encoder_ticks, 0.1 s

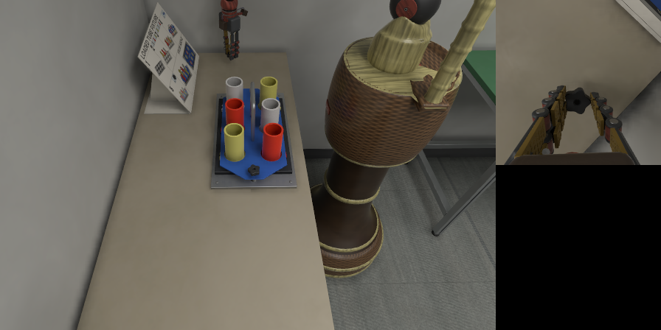R joints 40 52 27 61 0 39 -81, 573 -458 65, 1 -1 -100, 65 -76 1, 37. Torso joints 417. Base. Camera 507 909 895, -1 -64 -77, -100 1 1
2505,2636,2360,2743,2048,2490,1129,37,417,0,0,2048

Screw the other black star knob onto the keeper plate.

2498,2550,2400,2832,2043,2454,990,27,417,0,0,2048
